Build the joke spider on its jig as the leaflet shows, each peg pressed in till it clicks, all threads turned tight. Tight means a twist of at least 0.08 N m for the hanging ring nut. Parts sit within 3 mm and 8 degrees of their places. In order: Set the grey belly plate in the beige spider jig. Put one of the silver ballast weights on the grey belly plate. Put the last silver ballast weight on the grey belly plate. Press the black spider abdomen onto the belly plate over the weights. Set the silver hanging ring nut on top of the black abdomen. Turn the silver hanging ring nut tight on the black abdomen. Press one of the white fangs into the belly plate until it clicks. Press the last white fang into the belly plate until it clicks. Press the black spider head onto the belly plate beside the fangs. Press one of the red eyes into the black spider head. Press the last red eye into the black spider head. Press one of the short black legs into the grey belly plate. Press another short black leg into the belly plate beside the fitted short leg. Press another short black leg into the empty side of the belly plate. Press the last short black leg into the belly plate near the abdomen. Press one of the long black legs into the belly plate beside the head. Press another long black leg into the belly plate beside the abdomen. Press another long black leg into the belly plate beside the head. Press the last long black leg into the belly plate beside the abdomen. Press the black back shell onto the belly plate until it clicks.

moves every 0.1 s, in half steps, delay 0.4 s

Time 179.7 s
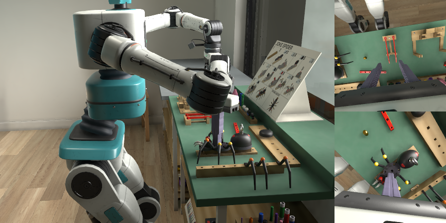C518 R538613510500600500571500430000e521549437 L543592590500600500493500600064e505516654

R497502500
hold
hold
R497490500
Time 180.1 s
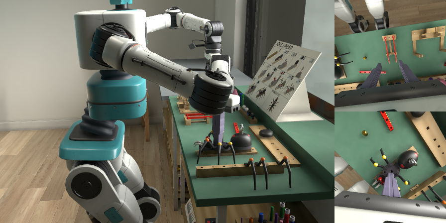C518 R538613510500600499571500430000e522549437 L543592590500600500493500600064e505517654

R497472500
R500446500
R501432496500496500510
R510448473500486500509
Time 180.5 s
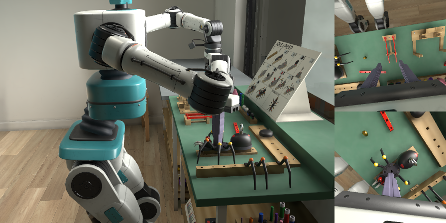C518 R538613510500600500571500430000e521549437 L543592590500600500493500600064e505516654

R520472445500474500522
R531490414500460500500
R537498391500448500500
R540500381500442500500
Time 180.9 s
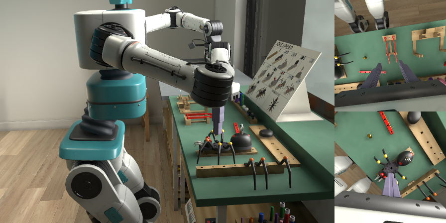C518 R539601508500600500575500433000e522543435 L543592590500600500493500600064e505516654

R541500382500442500500
R541500382500442500500
R538502389500446500500
R529508415500458500500
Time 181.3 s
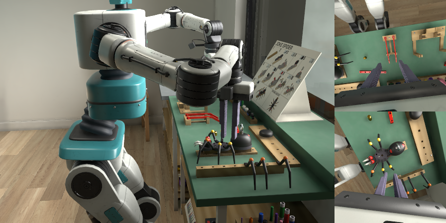C518 R545600489500600500591500459022e514540424 L543592590500600500493500600064e505516655

R519514447500472500500
R509520474498486499500
R501524491
R500522500
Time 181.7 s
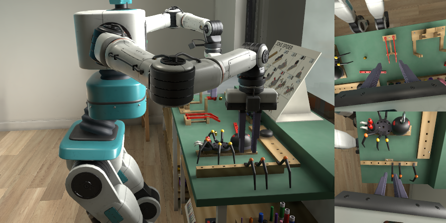C518 R553600465500600501600500498022e500536412 L543592590500600500493500600064e505516655

R500516503
R502510501
R500506500
R500504500
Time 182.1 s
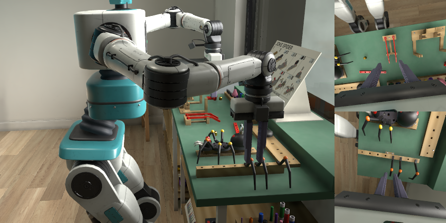C518 R555605460500600501600500507022e497536411 L543592590500600500493500600064e505516654

hold
hold
hold
R502508501
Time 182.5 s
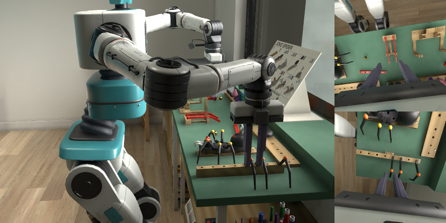C518 R555606460500600501600500507022e497537411 L543592590500600500493500600064e505516654

R502516501
R502526501
R502532501
R500526503
R500512500500500500478
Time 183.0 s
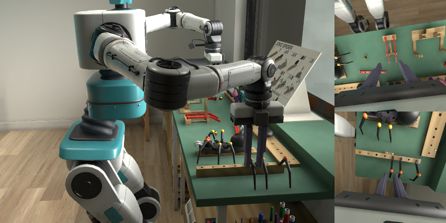C518 R555608460500600501600500507022e498537411 L543592590500600500493500600064e505516654

hold
hold
hold
hold
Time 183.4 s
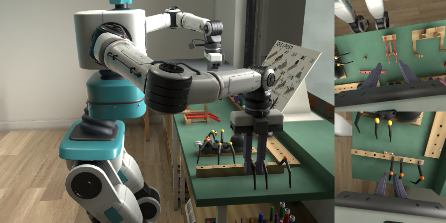C518 R556613460500600501600500507022e498539412 L543592590500600500493500600064e505516654

hold
R500498500
R500488500
R499472502500498500500
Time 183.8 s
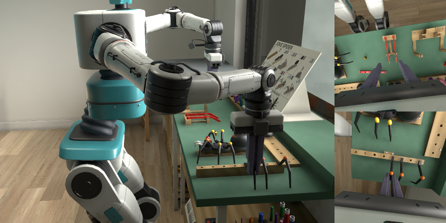C518 R556613460500600501600500507006e498539412 L543592590500600500493500600064e505516654

R500446507499496502500e507478500
R499428519499490502500
R496442554500472500500
R498468588500454500500
R503488611499442502500
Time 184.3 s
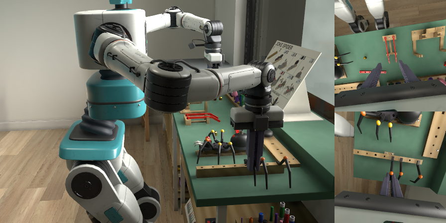C518 R555609460500600501600500508006e498538411 L543592590500600500493500600064e505516654

R510498619499438502500
R514510609500442500500
R516522593501452498500
R512532558501470498500
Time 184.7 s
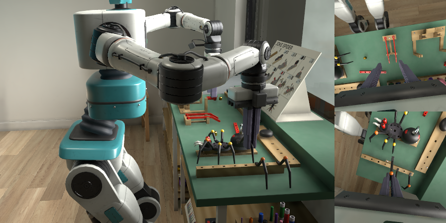C518 R555598474500600500594500533006e505536415 L543592590500600500493500600064e505516654

R505536524501488498500
R502534504
R502526501
R500520500500500500500
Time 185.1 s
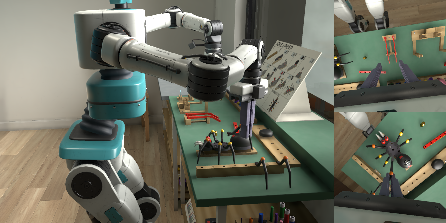C518 R558601496499600499574501567006e520539431 L543592590500600500493500600064e505516654

R500514500
hold
R500502500
hold
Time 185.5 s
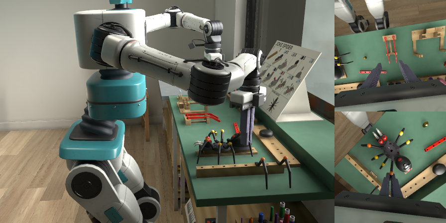C518 R559608498500600500572500569006e521542433 L543592590500600500493500600064e505516654

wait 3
R501502498500498500500
R501506498
R500510500
R500510500
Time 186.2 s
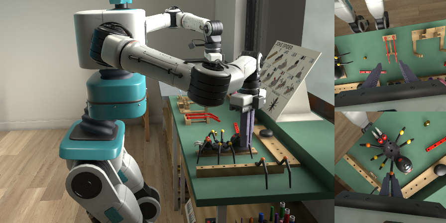C518 R559609498500600500572500569006e521543433 L543592590500600500493500600064e505516654

R500510500
hold
R500504500
hold
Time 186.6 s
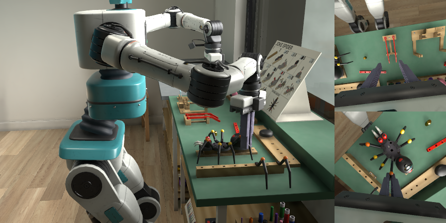C518 R559611498500600500571500570006e521543433 L543592590500600500493500600064e505516654

hold
hold
R500500500500500500510
hold
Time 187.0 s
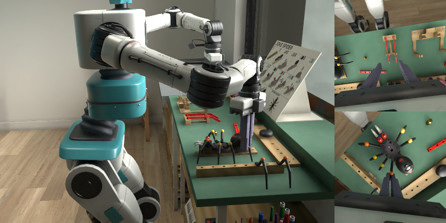C518 R559612498500600500572500570006e520544433 L543592590500600500493500600064e505516654

hold
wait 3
R500492500
R500480500
R500462500
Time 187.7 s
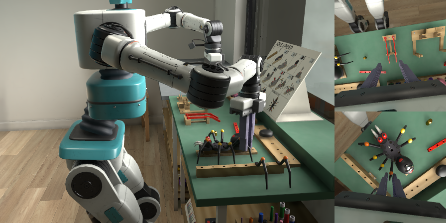C518 R559612498500600500572500570016e520544433 L543592590500600500493500600064e505516654

R500444500
R499448502
R496470502
R481490516500500500492
R459498539
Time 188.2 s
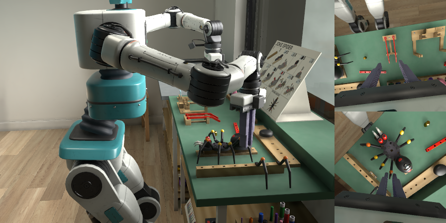C518 R559608498500600500572500570016e521542433 L543592590500600500493500600064e505516654

R444502553500500500484
R443506555
R457522543e512508524
R476544522
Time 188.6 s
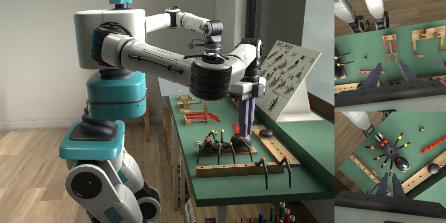C518 R557600499500600500572500570016e521539433 L543592590500600500493500600064e505516654

R493552507
R500544500
R500528500
hold
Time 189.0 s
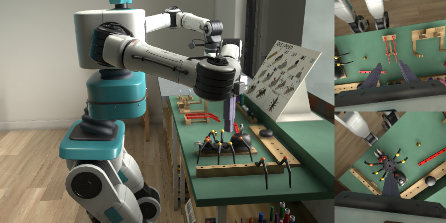C518 R546602510500600500572500570000e524541438 L543592590500600500493500600064e505516654

R500502500
hold
hold
R500502500500502500500
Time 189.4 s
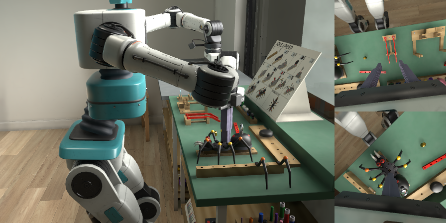C518 R545612511500600500572500570000e524545439 L543592590500600500493500600064e505516654

R500506500
R502510501
R502512501
R500512500
R500514500
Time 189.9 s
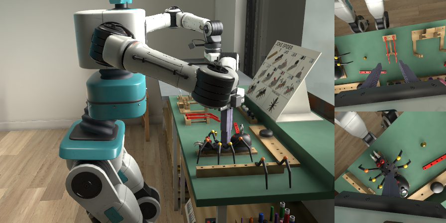C518 R545612511500600500572500569000e524545439 L543592590500600500493500600064e505516654

R500518500
R500522500
R500526500
R500530500
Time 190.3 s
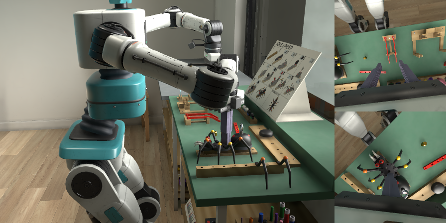C518 R545613511501600500572500569000e523546439 L543592590500600500493500600064e505516654

R500536500
R503502500500500500500
R501502498
R502504501502500501500
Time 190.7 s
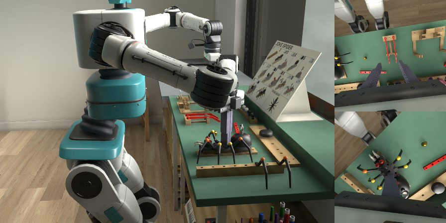C518 R545613511501600500572500569000e523546439 L543592590500600500493500600064e505516654

R497502500
hold
hold
R496500499
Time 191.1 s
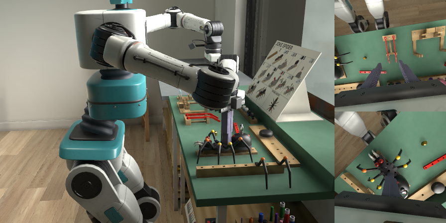C518 R546613511501600499572500569000e524546440 L543592590500600500493500600064e505516654

R496490499
R498474499
R500446500
R502430494500502500510
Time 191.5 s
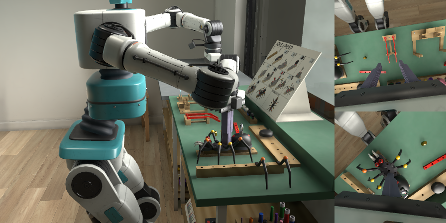C518 R546613511501600500572500569000e524546439 L543592590500600500493500600064e505516654

R510444473500512500509
R520470445502522501522
R531490414502532501500
R539498392502542501500
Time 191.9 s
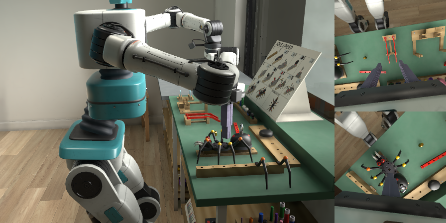C518 R545605511500600500572500569000e524543439 L543592590500600500493500600064e505516654

R541500382500546503500
R543500380499548502500
R543502383500546500500
R540504391500542500500
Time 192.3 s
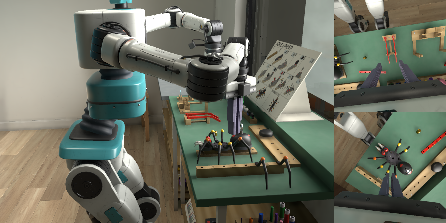C518 R550599496500600501584500554008e519539430 L543592590500600500493500600064e505516654

R529510415500534500500
R518518444498522499500
R510522473498510499500
R504524491
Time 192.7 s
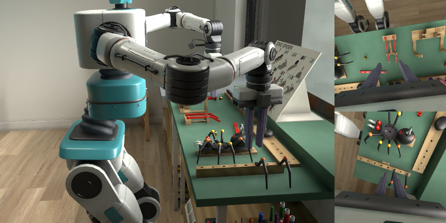C518 R560599471499600502598500521022e508537418 L543592590500600500493500600064e505516655

R500522500
R500516503
R502510501
R500506500
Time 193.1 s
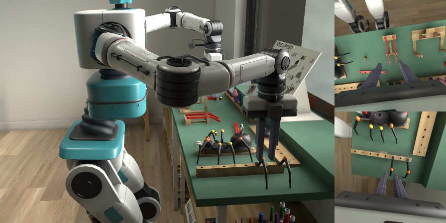C518 R563603460499600502600500507022e503537414 L543592590500600500493500600064e505516655

hold
hold
hold
R502508501
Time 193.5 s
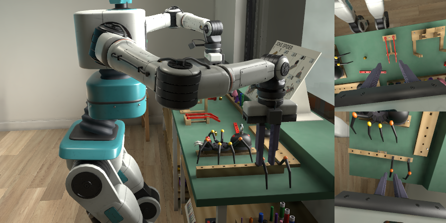C518 R563606460500600502600500507022e503538415 L543592590500600500493500600064e505516654

R502516501498500499500
R500528503
R500532503
R502524501
R502512501500500500478
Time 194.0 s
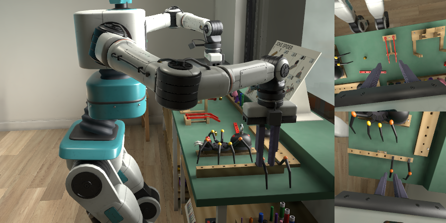C518 R564608460500600501600500507022e503538415 L543592590500600500493500600064e505516654

hold
hold
hold
hold
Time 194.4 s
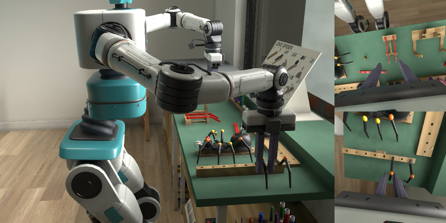C518 R564613461500600501600500507022e503540415 L543592590500600500493500600064e505516654

hold
R500498500
R500486500
R500470500
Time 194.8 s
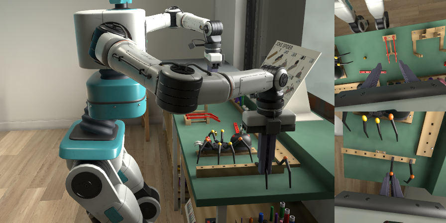C518 R564613461500600501600500507006e503541416 L543592590500600500493500600064e505516654

R496440502500502500500
R489418505500508500500
R463424520500532500500e493468490
R435448539499558502500
R417474553499576502500
